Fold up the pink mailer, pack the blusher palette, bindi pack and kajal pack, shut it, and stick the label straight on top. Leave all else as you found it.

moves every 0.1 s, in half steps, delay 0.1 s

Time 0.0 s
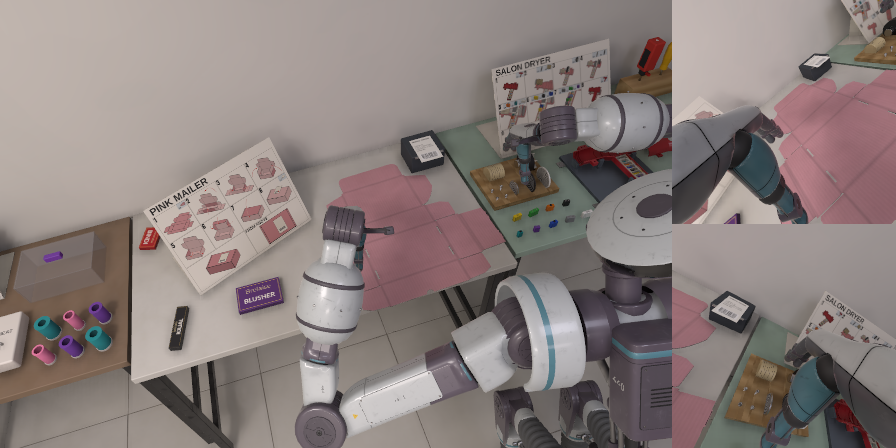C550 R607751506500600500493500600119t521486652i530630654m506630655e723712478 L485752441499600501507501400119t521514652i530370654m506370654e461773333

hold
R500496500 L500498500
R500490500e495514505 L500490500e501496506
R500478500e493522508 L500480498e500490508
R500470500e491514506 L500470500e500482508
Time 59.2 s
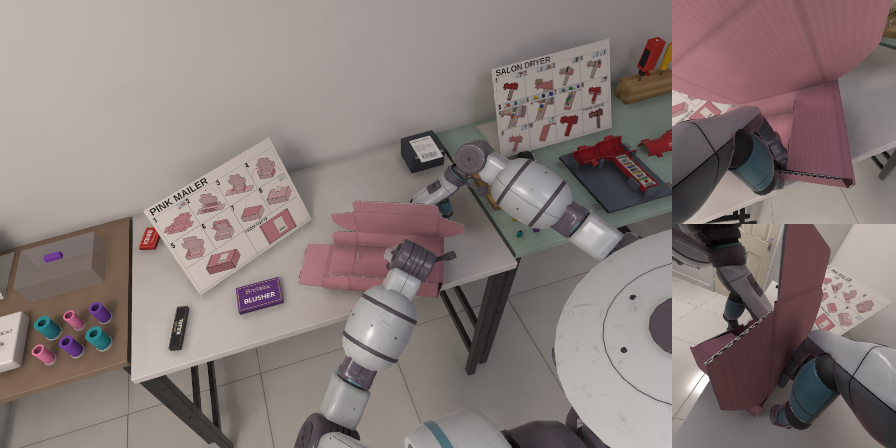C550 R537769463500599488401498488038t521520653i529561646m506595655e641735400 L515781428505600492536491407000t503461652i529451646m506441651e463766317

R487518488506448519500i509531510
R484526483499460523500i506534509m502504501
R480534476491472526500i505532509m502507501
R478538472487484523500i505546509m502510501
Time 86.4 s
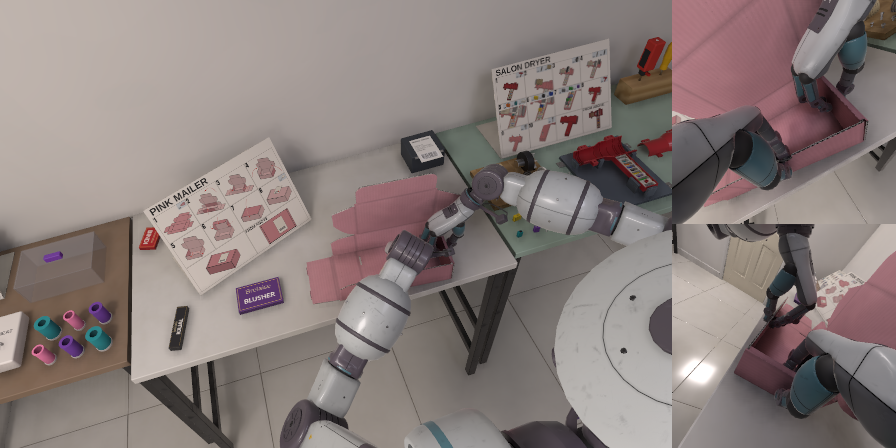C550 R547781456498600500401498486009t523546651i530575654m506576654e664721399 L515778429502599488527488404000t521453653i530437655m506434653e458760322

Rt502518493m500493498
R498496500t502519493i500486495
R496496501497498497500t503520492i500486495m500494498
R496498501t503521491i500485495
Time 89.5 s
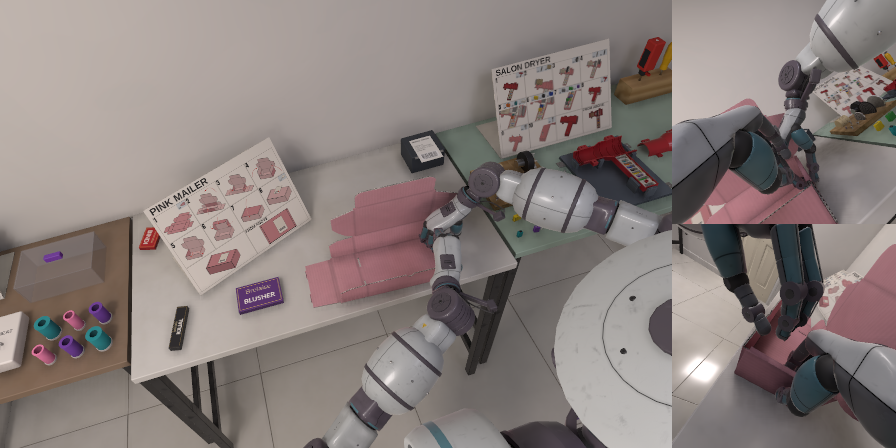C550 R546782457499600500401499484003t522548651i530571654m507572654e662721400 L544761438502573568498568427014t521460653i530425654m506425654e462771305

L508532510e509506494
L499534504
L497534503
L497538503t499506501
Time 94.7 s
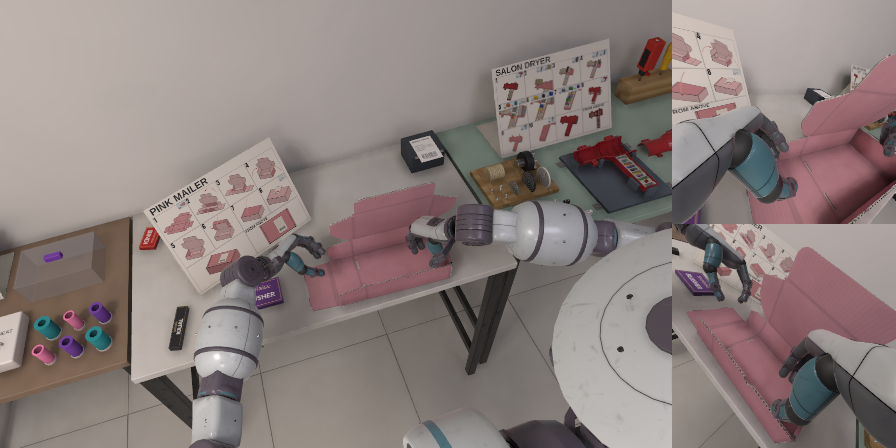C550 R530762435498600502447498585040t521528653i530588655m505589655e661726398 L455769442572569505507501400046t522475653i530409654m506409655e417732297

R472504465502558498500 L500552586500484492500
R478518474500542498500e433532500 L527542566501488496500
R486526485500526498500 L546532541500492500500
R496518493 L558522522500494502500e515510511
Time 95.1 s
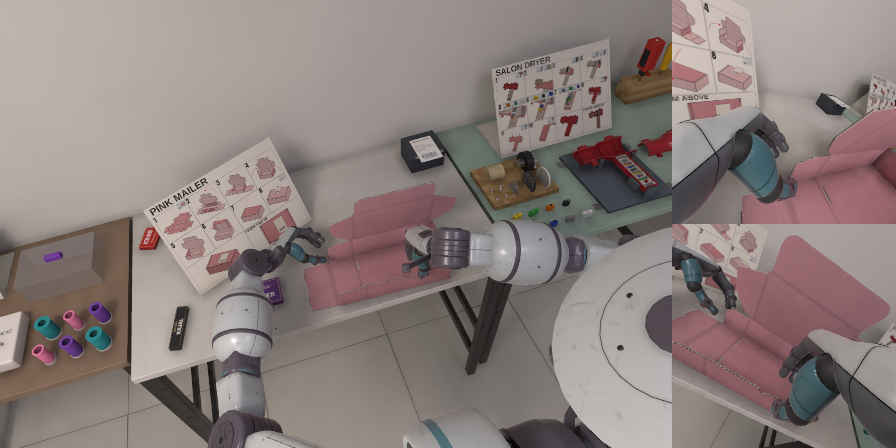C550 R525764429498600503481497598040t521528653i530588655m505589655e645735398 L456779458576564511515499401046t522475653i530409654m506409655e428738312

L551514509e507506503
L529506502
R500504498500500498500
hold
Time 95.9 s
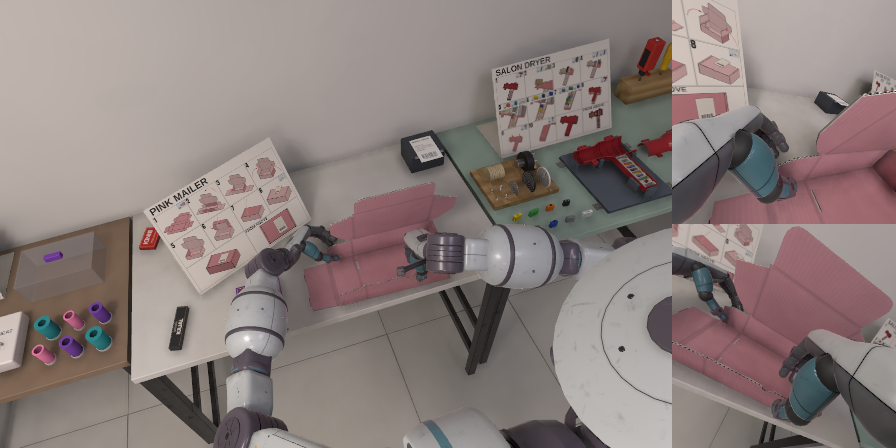C550 R525765429500600503484497599040t521528653i530588655m505589655e643736398 L464781460575565513517500402046t522475653i530409654m506409655e430740314

R502500498
hold
hold
R500516498500498500500t500502500i500498500m500498500
R498532498500496500500t500505500i500495500m500495500
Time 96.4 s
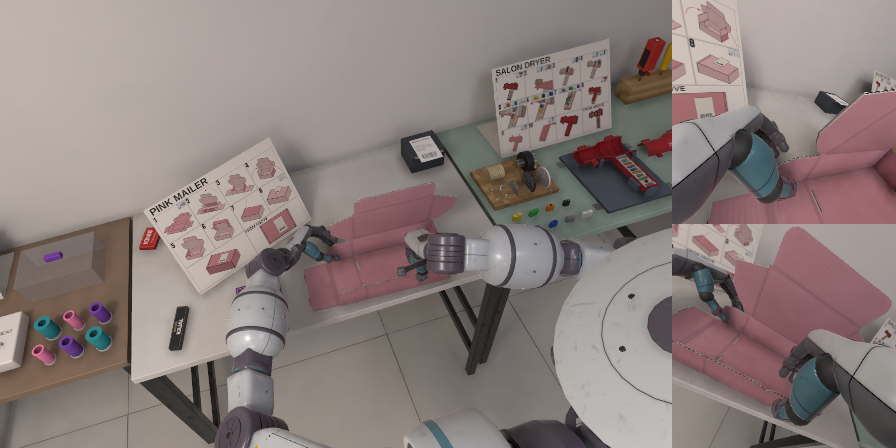C550 R525765428500600503484497599040t521528653i530588655m505589655e643736398 L465781460575565513517500402046t522475653i530409654m506409655e430740314

R498540498500496500500t500505500i500494500m500494500
R498540498502496500500t500505500i500494500m500494500
R498538498502494502500t500505500i500494500m500494500
R498534498t500504500i500494500m500494500
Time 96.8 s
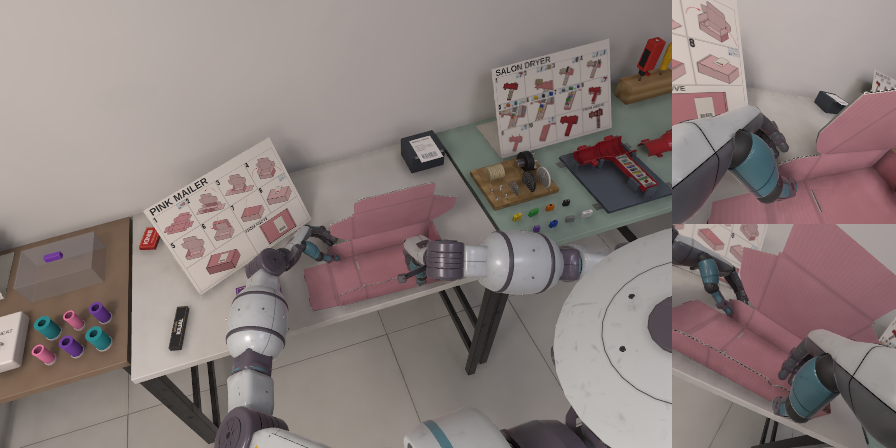C550 R525771428500600503481497598030t522532653i530583655m505583655e644739396 L465781460575565513517500402046t522475653i530409654m506409655e430740314

R498520498t500505500i500494500m500494500
Rt500505500i500494500m500494500
R500500500t500505500i500494500m500494500
Rt499505500i500494500m500494500
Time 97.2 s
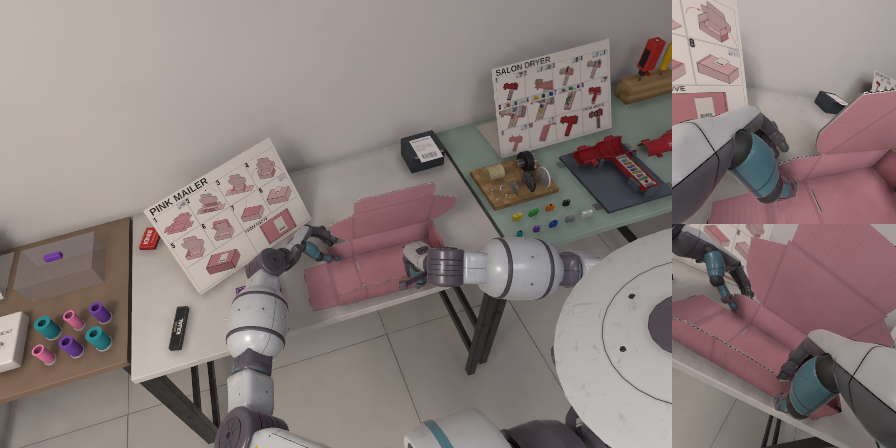C550 R524777428499600504479496598015t522539653i530575655m505575655e645740394 L465781460575565513517500402046t522475653i530409654m506409655e430740314

Rt499505500i500494500m500494500
Rt500505500i500493500m500494500 L499500496
Rt500505499m500495499 L499502478500494500500
Rt500505500i500497499 L498506464500490500500
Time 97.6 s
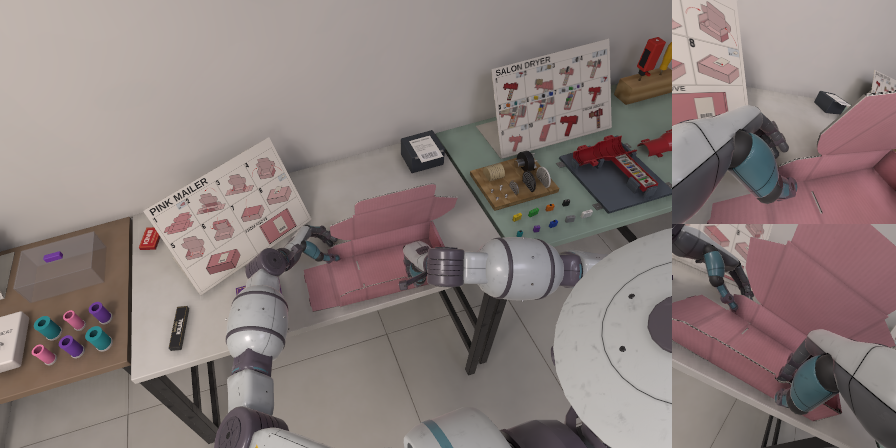C550 R524777428499600504479496598002t521545654i530567655m505567655e645740394 L465781460575565513517500402046t522475653i530409654m506409655e430740314

Rt501512496i500491496m501496497 L497504470
Rt503523491i499484493m501492496
R500502502t504532485i498477489m501489494 L500500500500500500500
R501504504498498498500t504531486
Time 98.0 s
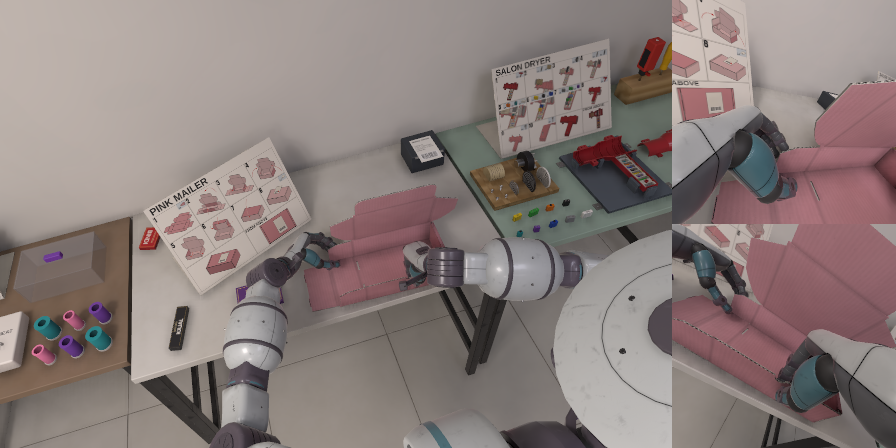C550 R524777428499600504479496598000t521547653i530565655m506566654e645740394 L464782455574565517522500402046t522475653i530409654m506409655e427741307

R499508504491498498500i498478490m501489495
R497510505485500497500e492492508
R497516505483500496500
R499520506485500495500
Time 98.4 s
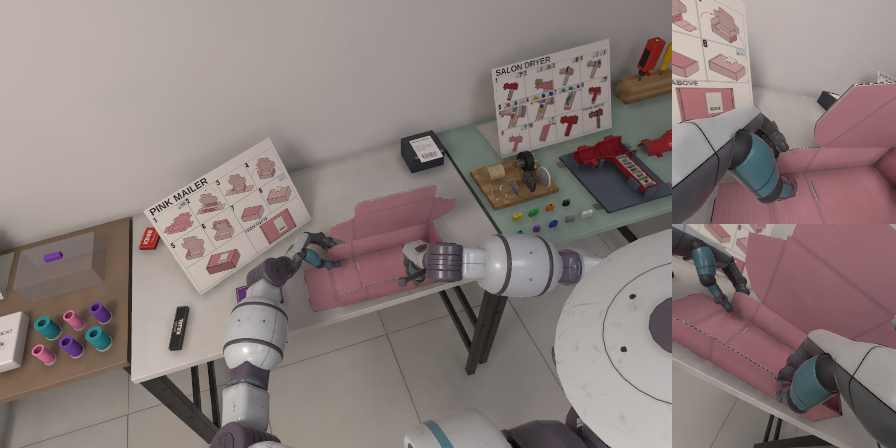C550 R524777428500600499478501598000t521548653i530564655m506565654e644739395 L464782455574565516522500402046t522475653i530409654m506409655e427741307

R501520504489500496500
hold
hold
hold
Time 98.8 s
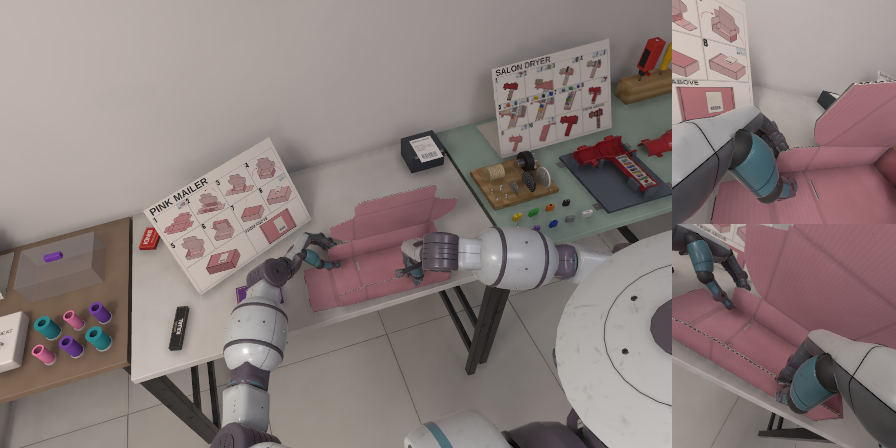C550 R524777429502600492478508597000t521547653i529564654m506564654e643738396 L464782454574565516522500402046t522475653i530409654m506409655e427741307

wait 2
L497498505
L497498507
L497498507
hold
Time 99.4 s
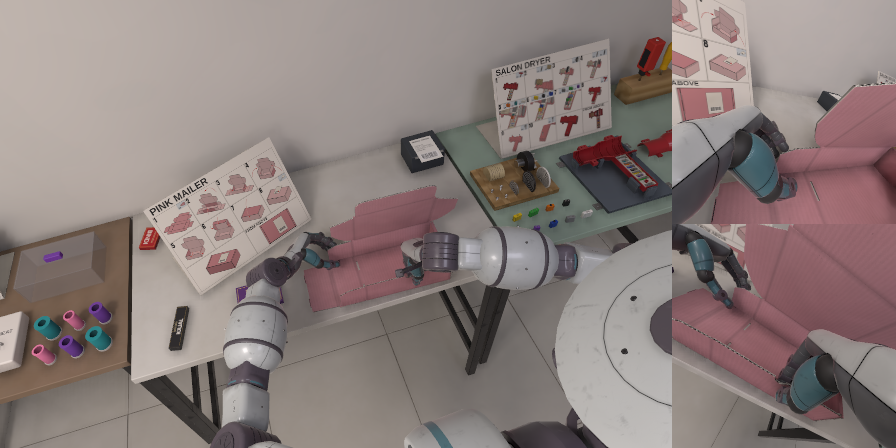C550 R524777429502600492478508597000t521547653i529564654m506564654e643739396 L464782455574565516522500402046t522475653i530409654m506409655e427741307

hold
hold
L508500472
L520500442
R502518498 L536500429499500504500
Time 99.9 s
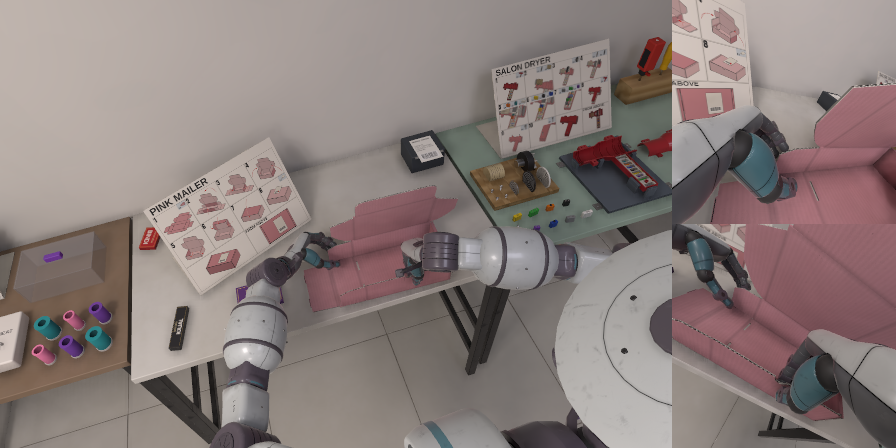C550 R524777429502600492478508597000t521547653i529564654m506564654e643739396 L465781453574565516522500402046t522475653i530409654m506409655e426740305

L552496437500500508500e467482444
L572496455503500514500i499502500e478484464
L583500476508500519500e496500480
L577500497519500522500
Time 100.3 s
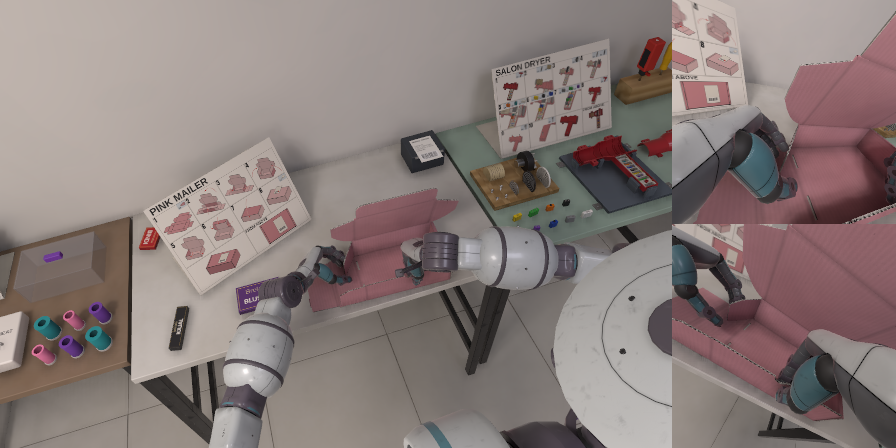C550 R524777429502600492479508597000t521547653i529564654m506564654e643739396 L473781441571568517523501403047t522475653i530408655m506409655e420738293

L562504513526498523500
L551504526531498522500i501501500
L542504532531498520500
L529504530526498515500
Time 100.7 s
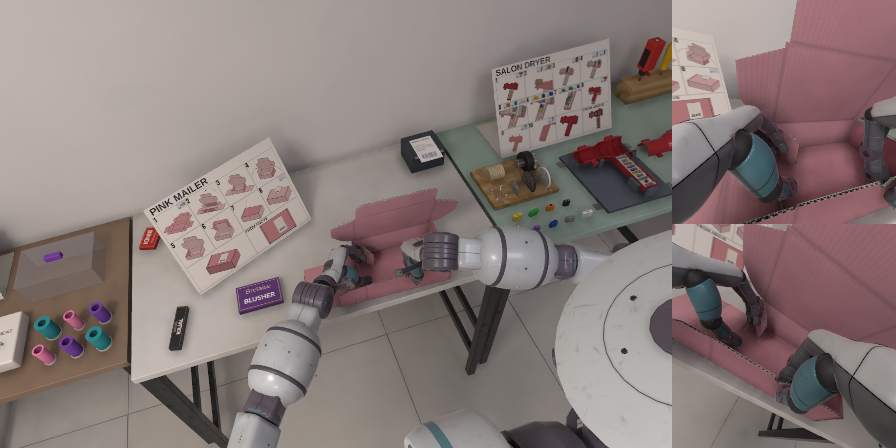C550 R524777429502600492479508597000t521547653i529564654m506564654e642739396 L488781442557576531522523405045t522475653i529411654m506409655e426745292

L515504523516498509500i500499500m500499500
L493502506497500497500
L473500488479502486500i500499500m500498500
L459498480469502480500m500498500
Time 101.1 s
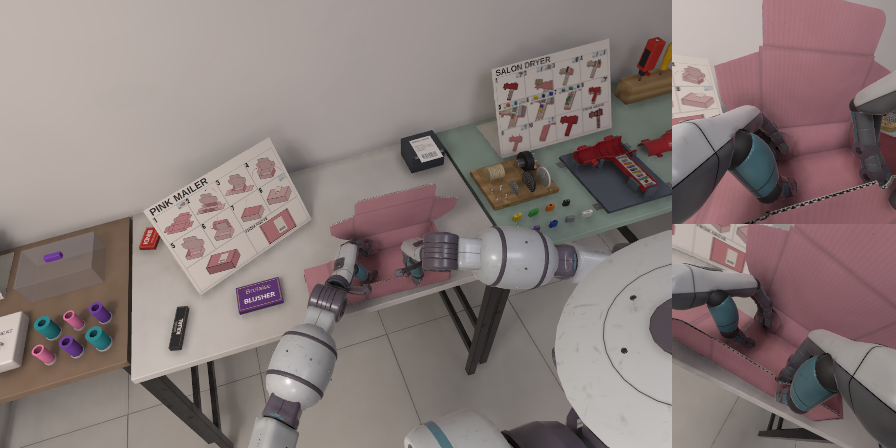C550 R524777429502600492479508597000t521547653i529564654m506564654e642739396 L492781446553575540521534408044t522475653i530410654m506410655e431751292

L458498476466504477500
L451498472467504479500
L440496468471504482500m500501500
L427498465481502488500m500501500
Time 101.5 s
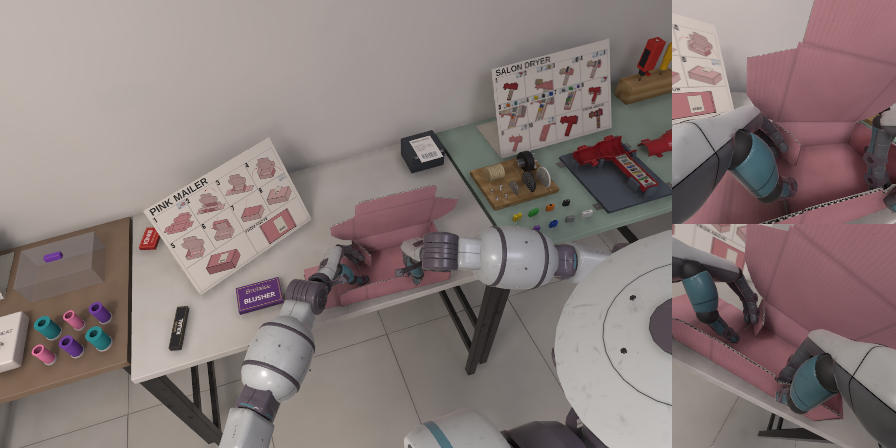C550 R524777429502600492479508597000t521547653i529564654m506564654e642739396 L484781440564573522523509403045t522475653i530410654m506409655e421739293

L418500461490502494500
L419500456
L430500450
L463500436e472466437
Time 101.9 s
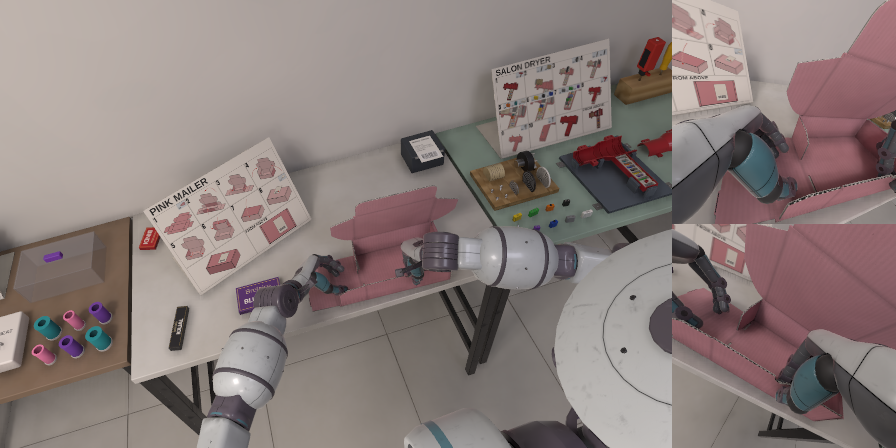C550 R524777429502600492479508597000t521547653i529564654m506564654e642739396 L468780431568571515522500402045t522475653i530410654m506409655e415731285

L499500429
L539502455
L561502497
L551502544
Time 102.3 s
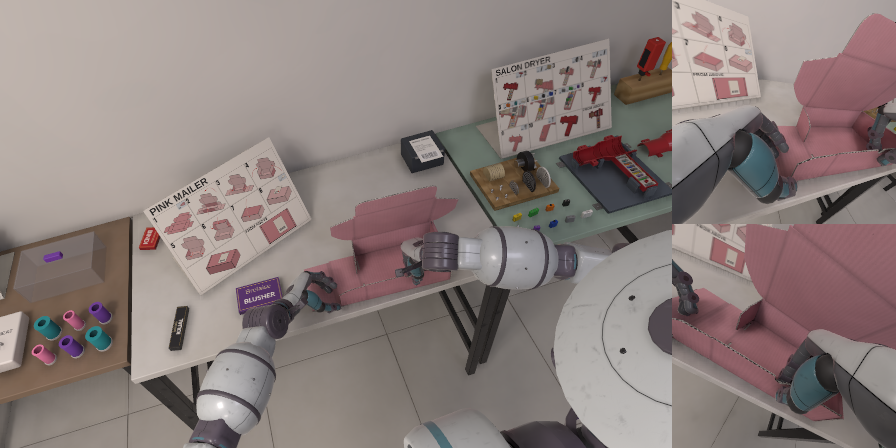C550 R524777429502600492479508597000t521547653i529564654m506564654e642739396 L466780418568571516522500402045t522475653i530410654m506410655e410726274

L525502576
L517502588
L527500584498500500500t500499500
L544498570491500506500
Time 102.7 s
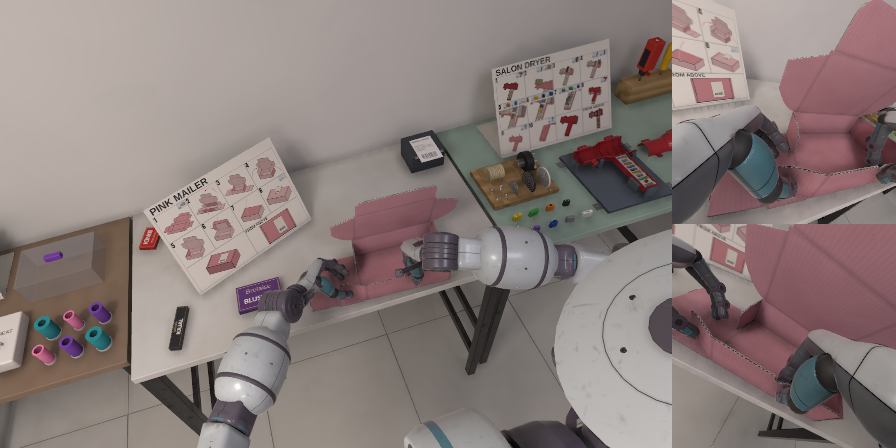C550 R524777429502600492479508597000t521547653i529564654m506564654e642739396 L474780431569571515521499402046t521476653i530410654m506410655e415733286

L559496555482500510500
L563496535472500514500t501497500
L557498518467502517500e517480578
L550498503465504516500
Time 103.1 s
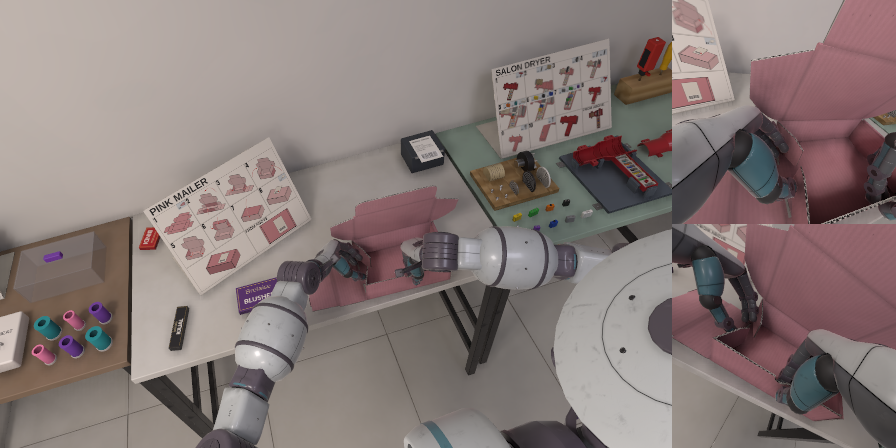C550 R524777429502600492479508597000t521547653i529564654m506564654e642739396 L485779442565576505521488403045t520475653i530410654m506410655e421735304

L546498494464504512500i500499500
L543502489467504509500t501500500
L530500487475504506500
L502498491498502498500t501501500
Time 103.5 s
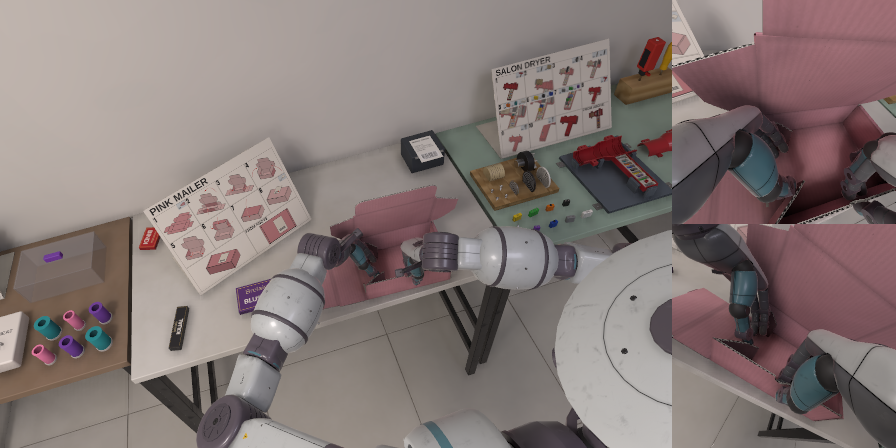C550 R524777429502600492479508597000t521547653i529564654m506564654e642738396 L495779440558580485521467408043t521473653i530410654m506410655e425731317

L474496495521498491500t501502500
L458496497534496486500
L457496499538496486500i500500501
L455496500538494488500t500502500
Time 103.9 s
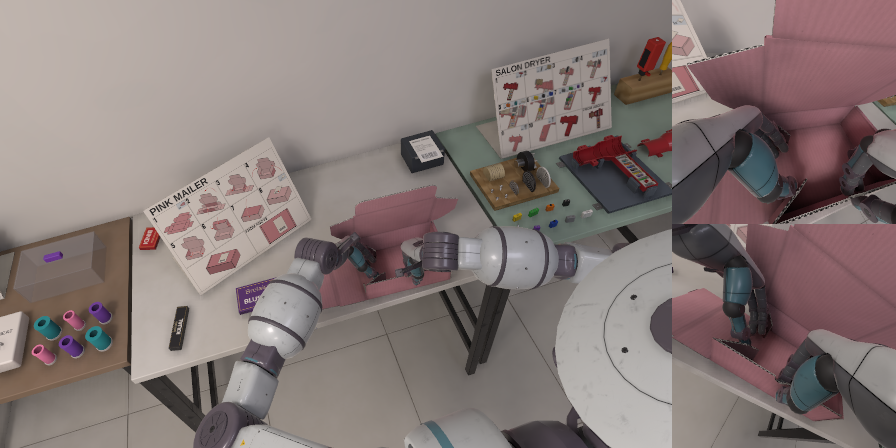C550 R524777429502600492479508597000t521547653i529564654m506564654e642739396 L493778439561579489520472406044t522473653i530409654m506410655e423732311

L452494498536494488500
L438490487526496490500i500500499e476494436
L423484476517498492500
L414478472t499500500
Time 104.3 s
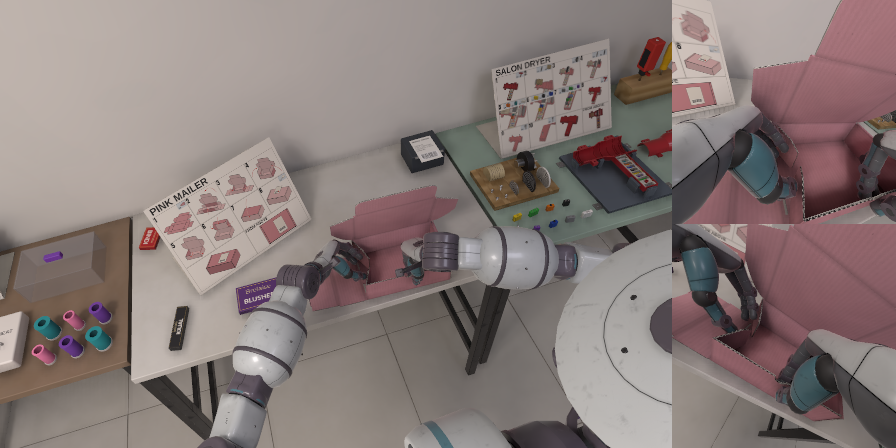C550 R524777429502600492479508597000t521547653i529564654m506564654e643739396 L482776439567573512522496402045t522475653i530410655m506410655e419734296

L417482469
L427482473
L441488476
L464494487
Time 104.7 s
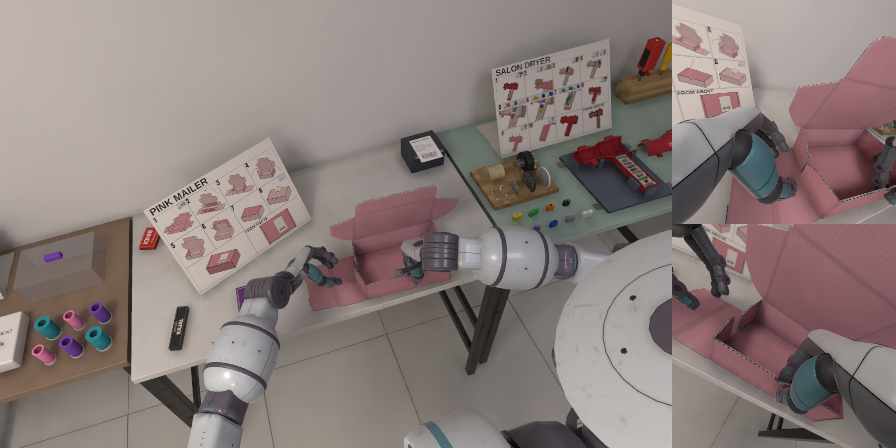C550 R524777429502600492479508597000t521547653i529564654m506564654e643739396 L465771432568571515522500402045t521475653i530409654m506410655e413728286

hold
hold
hold
hold
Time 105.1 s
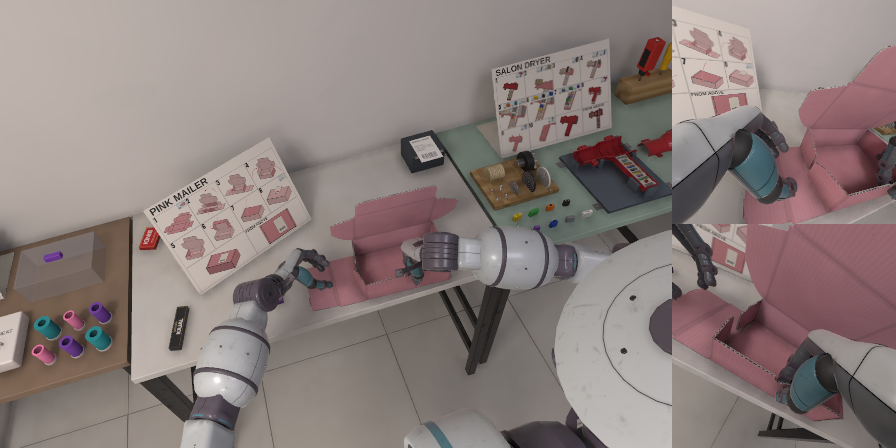C550 R524777429502600492479508597000t521547653i529564654m506564654e643739396 L460770431569571515522500402045t521475653i530409654m506410655e412727284

hold
hold
L500504500
hold
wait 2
